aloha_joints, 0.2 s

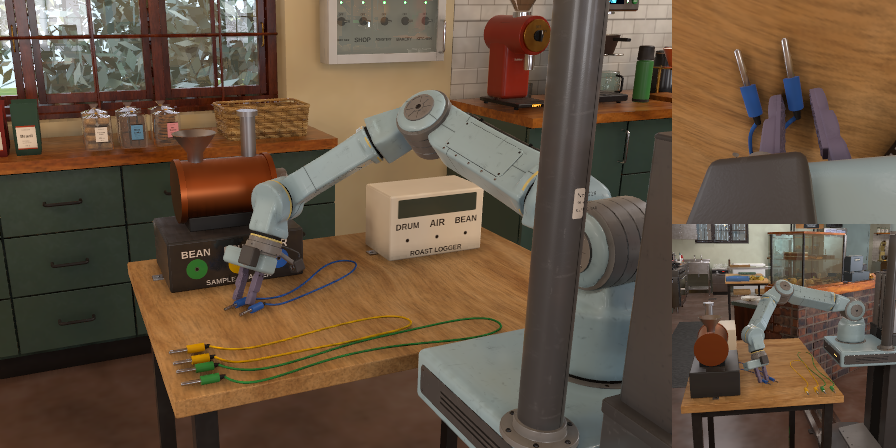R joints -3 72 48 75 -40 55 -92, 571 363 815, -23 39 -89, 87 50 0, 23. Torso joints 528. Camera -625 671 1344, 88 -36 -30, -38 -93 0
[-0.059, 1.251, 0.836, 1.317, -0.692, 0.960, -1.614, 0.32, 0.528]

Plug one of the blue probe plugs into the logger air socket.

[-0.059, 1.251, 0.836, 1.317, -0.692, 0.960, -1.614, 0.00, 0.528]
